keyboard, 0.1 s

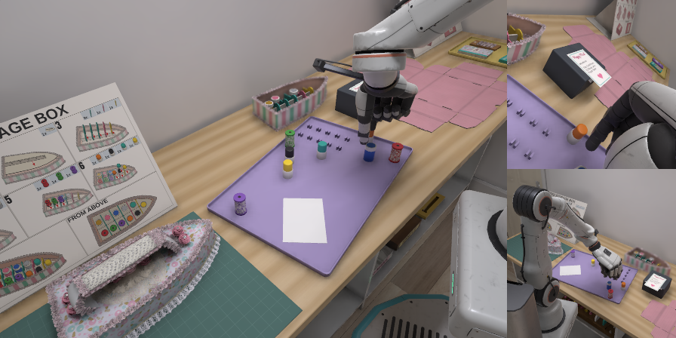R 258 482 717, 1 100 5, 54 -4 84, 22, tips 21 36 177, 22 96 178, 9 62 105, -14 57 93, -30 55 85. Base. Camera 570, -3 64 77, 100 5 0

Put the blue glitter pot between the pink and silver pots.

> d3 f3 s2 e1
